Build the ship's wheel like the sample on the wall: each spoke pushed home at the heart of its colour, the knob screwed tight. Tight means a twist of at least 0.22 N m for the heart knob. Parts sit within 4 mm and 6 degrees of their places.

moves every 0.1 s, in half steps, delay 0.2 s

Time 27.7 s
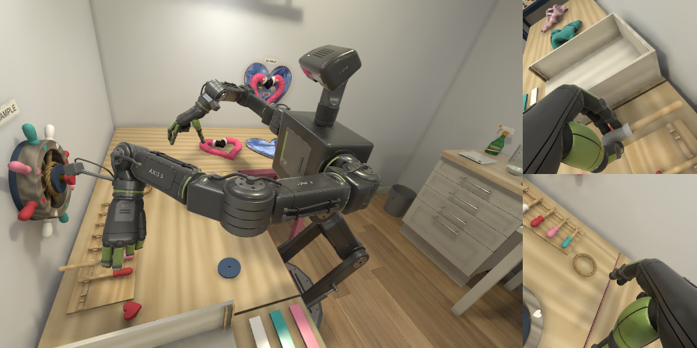C531 R444600465500600500406500465096t515488623i523606624m506606625r490540566l479539560e492569545 L439614339484598494465500594013t515467624i524440626m506438625r491459557l479460552e507563335

hold
hold
B497499505
Lr500498499l500499500 B490496518
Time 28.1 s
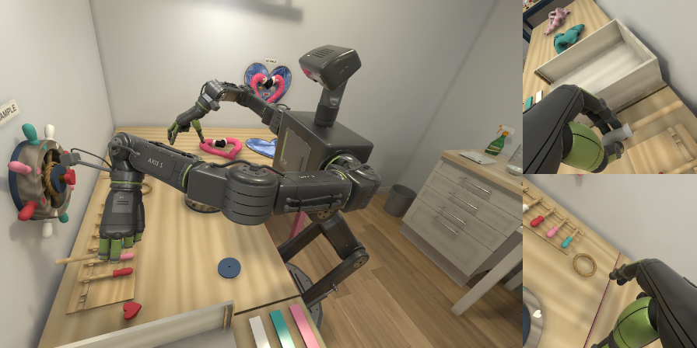C531 R444600465500600500406500465096t515488623i523606624m506606625r490540566l479539560e492568545 L439611339484599494465500594013t515467624i524440626m506438625r490459556l478459551e508559336

B479492536
B471489551
B466487559
B466487559
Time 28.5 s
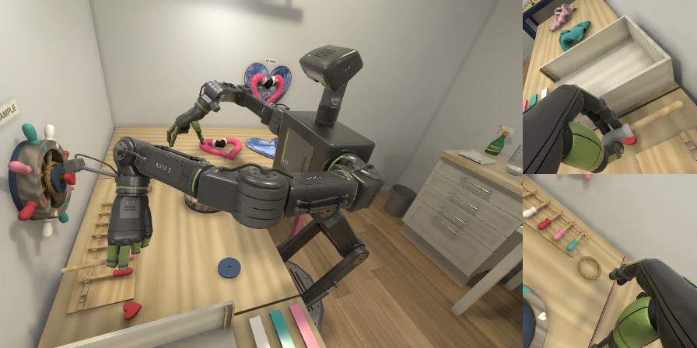C531 R445601461500600500409500460096t515488623i523606624m506606625r490540566l479539560e490569544 L447612335485599493460501592013t515467624i524440626m506438625r490457556l478458551e516559336

B470489552
B478492538
B489496520
hold
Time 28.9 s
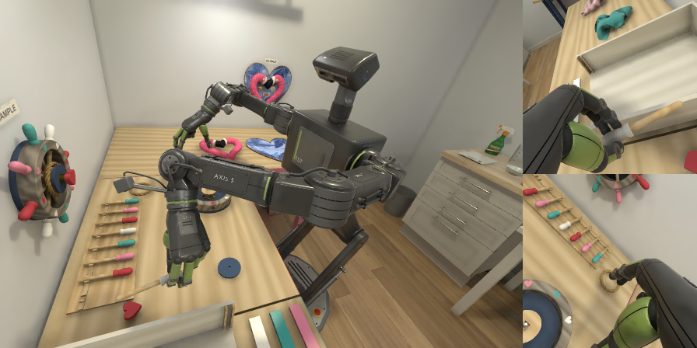C531 R454600452500600499417499445096t515488623i523606624m506606625r490540566l479539560e483569540 L478610328485598490445500583013t515467624i524440626m506438625r490457556l478458551e545559339

hold
hold
hold
hold
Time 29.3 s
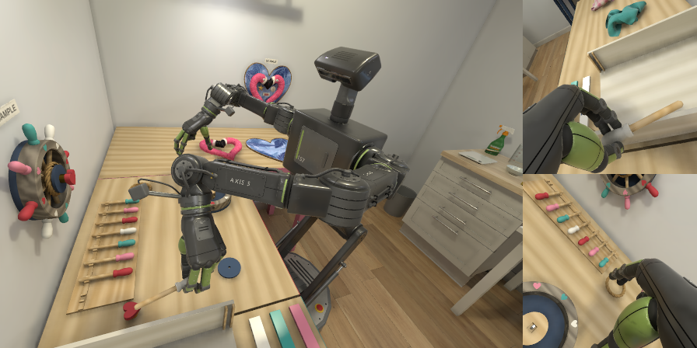C531 R455601449500600500419500442096t515488623i523606624m506606625r490540566l479539560e481568538 L483611326486598490442500581013t515467624i524440626m506438625r490457556l478458551e550559341

hold
hold
hold
hold
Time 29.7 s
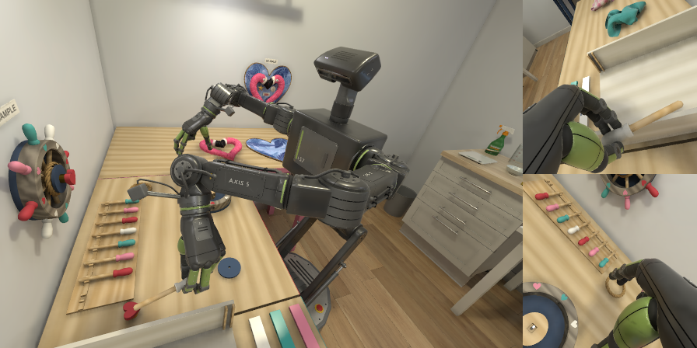C531 R455600449500600499419500442096t515488623i523606624m506606625r490540566l479539560e481568539 L483611326486598489442500581013t515467624i524440626m506438625r490457556l478458551e550559341

L504498504
L513500528506508505500e515484489
L525506555511518507500e528478479
L536512578517526510500e539490468
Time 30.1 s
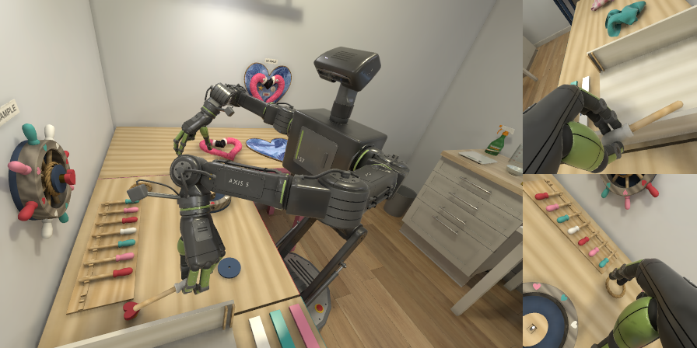C531 R455600449500600500419500442096t515488623i523606624m506606625r490540566l479539560e481568539 L483611326486599490442500581013t515467624i524440626m506438625r490457556l478458551e550559341

L542516597521530510500e542504466
L544516603523532510500i498511496e537510470
L543516605525534509500e531516475
L541516605527534507500e522516482
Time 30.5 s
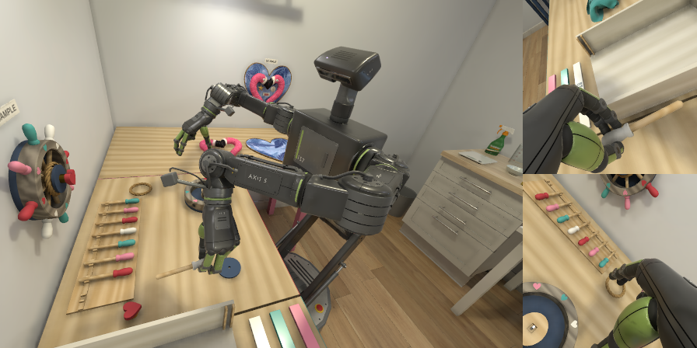C531 R455600449500600500419500442096t515488623i523606624m506606625r490540566l479539560e481568539 L489614343479598504457487590013t515467624i524440626m506438625r490457556l478458551e558557334

L541518605526534505500e513520487
L539516605526534505500e507520493
L539516605526534503500e500524496
L539518605524534500500e492526501
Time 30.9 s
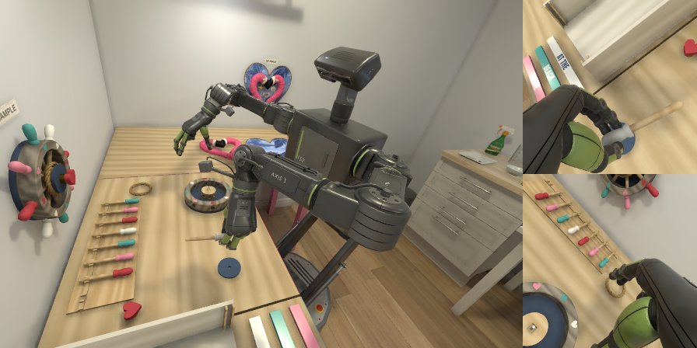C531 R455600449500600500419500442096t515488623i523606624m506606625r490540566l479539560e481568539 L498617367477594527482469593013t515467624i524440625m506438625r490457556l478458551e563560330

L539518607522534500500e481536508
L539518607514534499500e466532521
L537520606506534499500e453520531
L536534602502534498500e446520541
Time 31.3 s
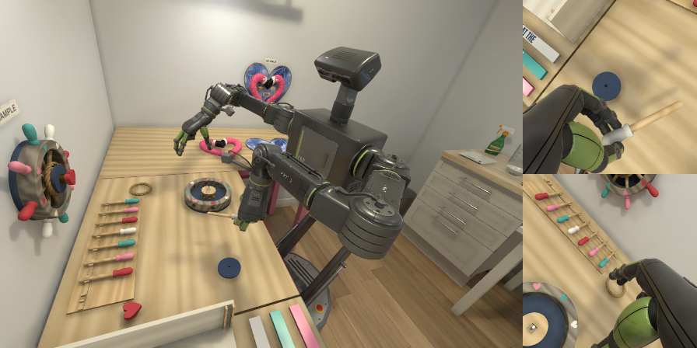C531 R455600449500600500419500442096t515488623i523606624m506606625r490540566l479539560e481568539 L507621391486587548506453588013t515467624i524440625m506438625r490457556l478458551e561566331

L535546594500532500500
L529550573500528500500
L521546548502522500500
L512528523502512500500
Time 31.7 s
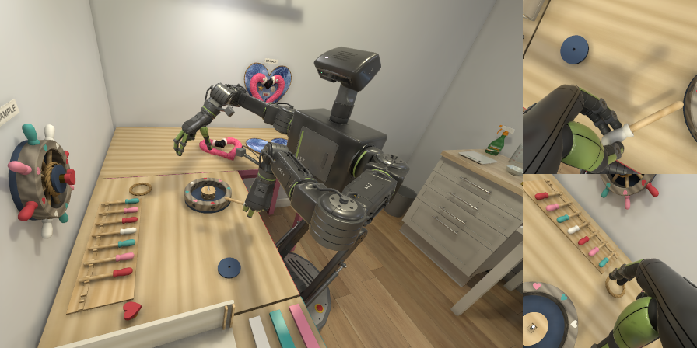C531 R455600449500600500419500442096t515488623i523606624m506606625r490540566l479539560e481569538 L514629414499586552527450582013t515467624i524440625m506438625r490457556l478458551e550571339

L505508507
hold
hold
L504514496500498502500
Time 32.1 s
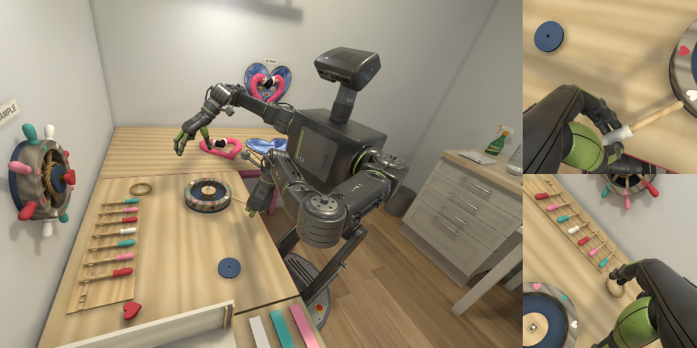C531 R455600449500600500419500442096t515488623i523606624m506606625r490540566l479539560e481568538 L517636421505585552536450579013t515467624i524440625m506438625r490457556l478458551e546576343

L506530497502498504500
L502532498502498504500
L494524501
L485512509
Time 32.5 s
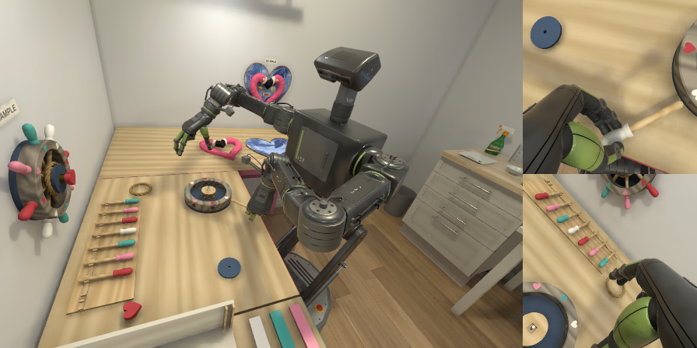C531 R455600449500600500419500442096t515488623i523606624m506606625r490540566l479539560e481568538 L518640420503585553536450579013t515467624i524440625m506438625r490457556l478458551e547578343

L477504512
L468498515
L462498518
L456498522e475494532
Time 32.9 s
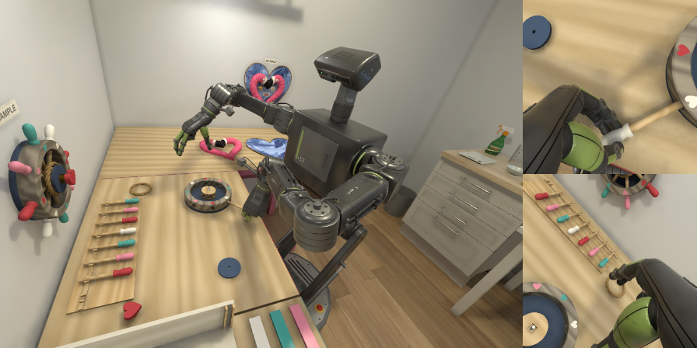C531 R455600449500600500419500442096t515488623i523606624m506606625r490540566l479539560e481568538 L512643423503585553536450579013t515467624i524440625m506438625r490457556l478458551e544581346

L453498523
L458496520
L466498515
L477498510
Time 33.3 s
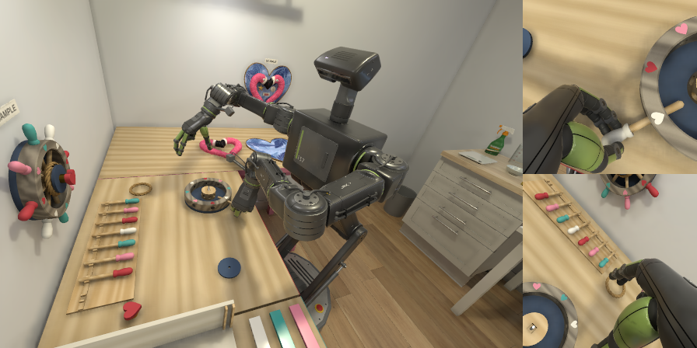C531 R455600449500600500419500442096t515488623i523606624m506606625r490540566l479539560e481568538 L503643427503585553536450579013t515467624i524440625m506438625r490457556l478458551e540580351

L485498507
L494498503
L500498502
hold
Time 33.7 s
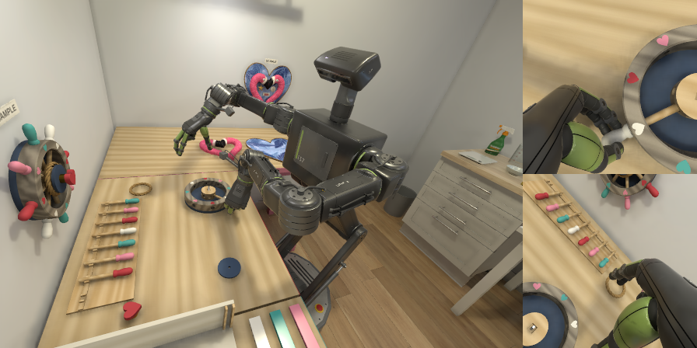C531 R455600449500600500419500442096t515488623i523606624m506606625r490540566l479539560e481568538 L498643429503585553536450579013t515467624i524440625m506438625r490457556l478458551e538581355

hold
Lt502487496i498508497m500505498
Lt501496499i499503499m500502499
Lt500501500i500499500m500499500
Lt500503500i501497500m500497500
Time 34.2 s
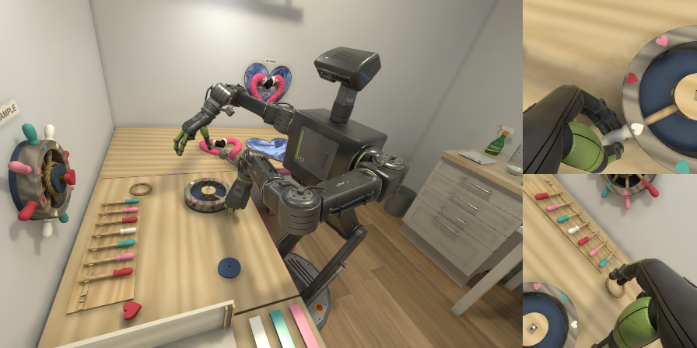C531 R455600449500600500419500442096t515488623i523606624m506606625r490540566l479539560e481568538 L498643429502585553536450579013t515468624i524440625m506438625r490457556l478458551e538581355

Lt500504500i501495500m500495500
Lt501506500i500492500m500493500r500502504l501502503
Lt501504500i499494500m500496500l500501503
Lr500502507l501502505
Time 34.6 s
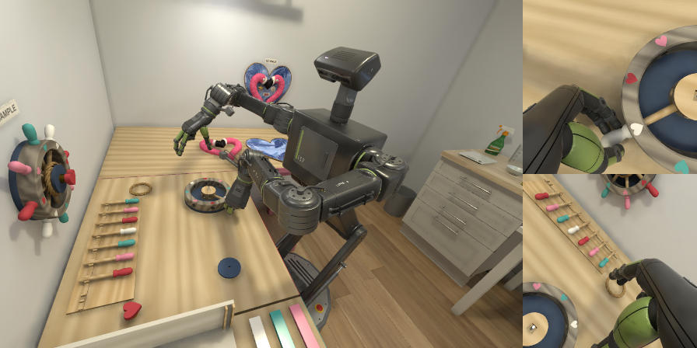C531 R455600449500600500419500442096t515488623i523606624m506606625r490540566l479539560e481568538 L497643429502585553536450579021t514471624i525436625m506435625r490457556l478458551e538581355

L504496498r500500504l500501503
L503486492r500500503l500500502
L501472486r500500502l500500502
L501446486r500500502
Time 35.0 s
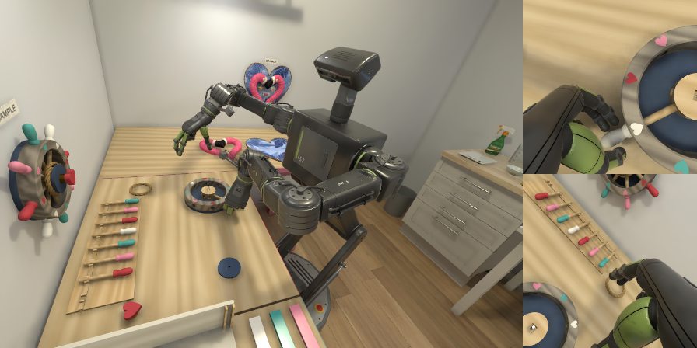C531 R455600449500600500419500442096t515488623i523606624m506606625r490540566l479539560e481568538 L498643429502585553536450579028t515475624i524431625m506432625r490459562l478460556e538581355

L501422490r500500502
Re502500502 L503418494r500500502l500500502e503450494
L504428498
L502458500r500501501l501500501
